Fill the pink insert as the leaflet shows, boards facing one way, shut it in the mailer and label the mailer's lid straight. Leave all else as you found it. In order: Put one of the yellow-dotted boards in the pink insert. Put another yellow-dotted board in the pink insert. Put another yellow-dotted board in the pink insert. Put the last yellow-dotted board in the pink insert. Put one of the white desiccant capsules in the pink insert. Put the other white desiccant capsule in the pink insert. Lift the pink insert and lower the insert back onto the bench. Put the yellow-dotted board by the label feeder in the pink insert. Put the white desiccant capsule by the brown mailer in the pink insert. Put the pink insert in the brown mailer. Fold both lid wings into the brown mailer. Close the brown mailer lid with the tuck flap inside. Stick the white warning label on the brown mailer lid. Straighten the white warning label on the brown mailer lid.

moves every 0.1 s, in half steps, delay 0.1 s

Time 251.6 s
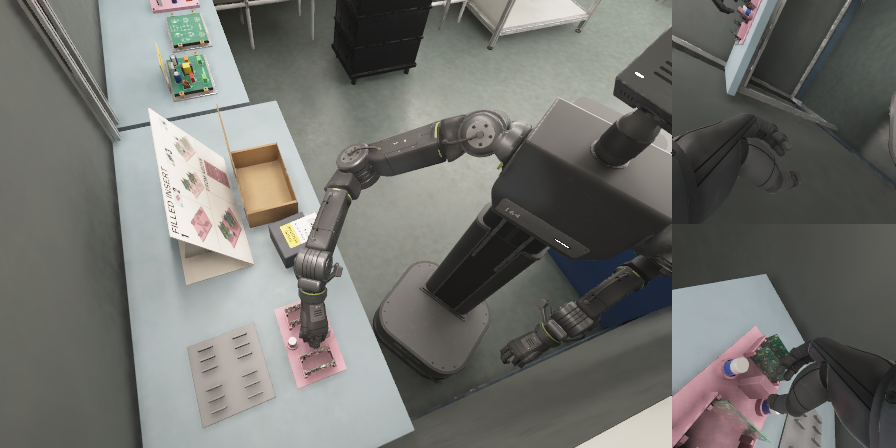C559 R499723308472595488537500407026t512520605i520559605m505559605r492534555l482533550e527676403 L642752301514596476596493527027t512481605i519441605m506440605r492467555l482467550e720686353

R502532502
R502518502
hold
hold
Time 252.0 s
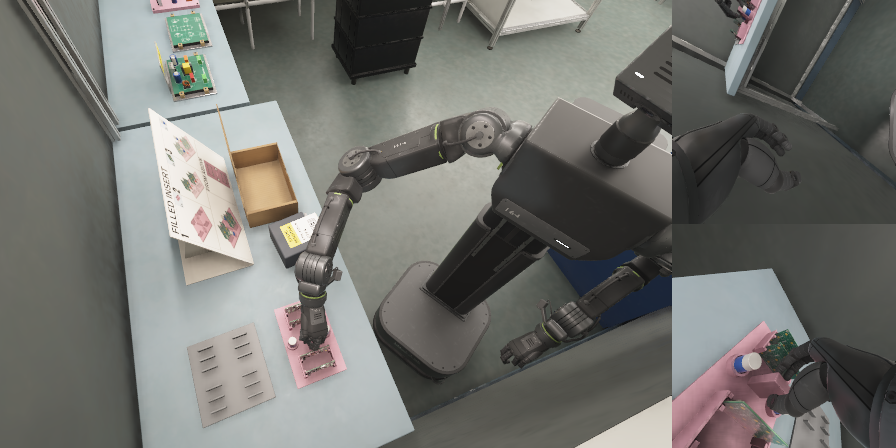C559 R499728308471595488537500407027t512520605i520559605m505559605r492534555l482533550e528678402 L642752301514596476596493527027t512481605i519441605m506440605r492467555l482467550e720686353

hold
Rt501504500i500497500m500498500
Rt501506500i500494500m500496500
Rm500496500
Rt500505500i500494500m500496500
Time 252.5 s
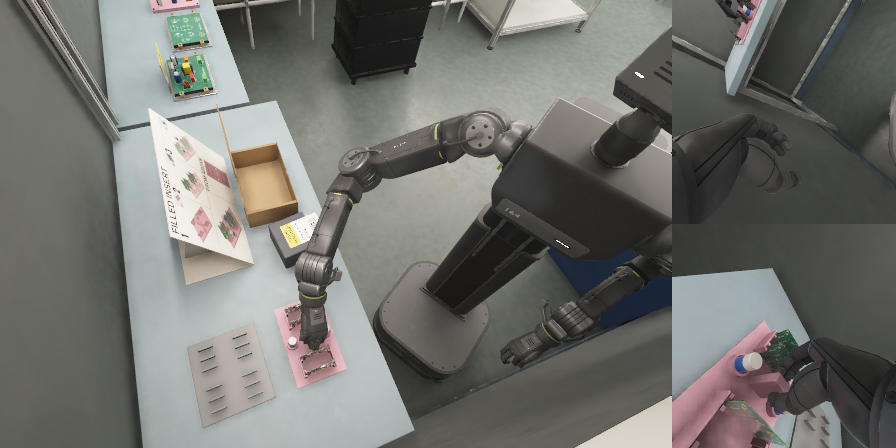C559 R499729308471595488537500407018t513525605i520554606m505556605r492534555l482533550e528678402 L642752301514596476596493527027t512481605i519441605m506440605r492467555l482467550e720686353

Rt500505500i500494500m500496500
Rt500505500i500494500m500496500
Rt500500499i500499499m500496500
Rt500500499m500496500
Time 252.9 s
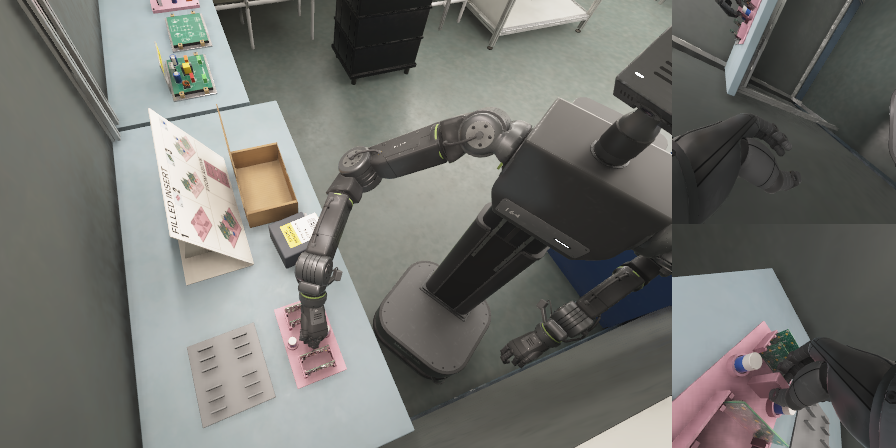C559 R499728308471595488537500407012t513527605i521550606m505552605r492534555l482533550e528678402 L642752301514596476596493527027t512481605i519441605m506440605r492467555l482467550e720686353

Rm500496500
Rt500505499i499497499m500500499
Rt501512497i499494499m500497498r500500499l500500499
Rt502518494i498491498m500494497r500500497l500500498
R502494500t502519493i498490497m500493497l501500498
